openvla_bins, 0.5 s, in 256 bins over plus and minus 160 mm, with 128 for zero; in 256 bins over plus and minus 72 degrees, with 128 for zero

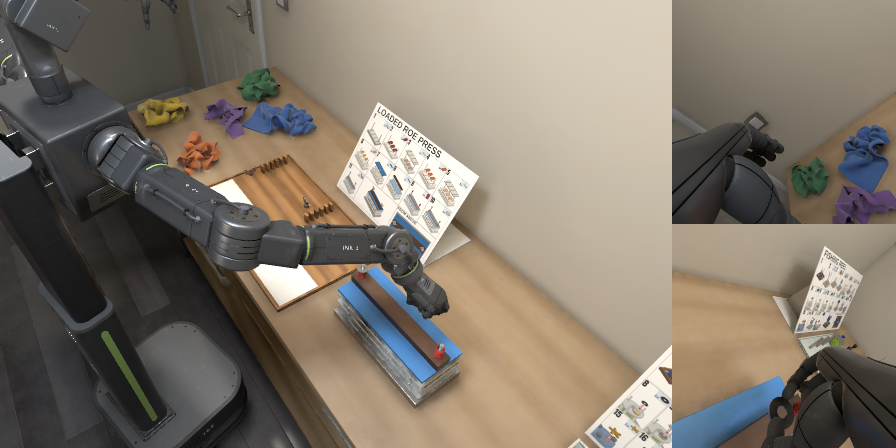R 190 185 1071, -4 69 73, 90 33 -27, 12, tips 14 22 91, 15 54 92, 5 37 53, -8 36 47, -18 35 43. L -516 -609 1481, 14 60 79, -73 61 -32, 81, tips 13 10 103, 18 -89 104, 3 -90 105, -11 -90 102, -24 -88 86. Base. Camera 1082, 0 -70 -71

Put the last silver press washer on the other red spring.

144 167 107 127 130 127 0 128 128 128 128 128 128 128 128 128 128 128 128 128 128 128 128 128 128 128 128 128 255 128 128 128 128 128 128 128 128 128 128 128 128 128 128 128 128 128 128
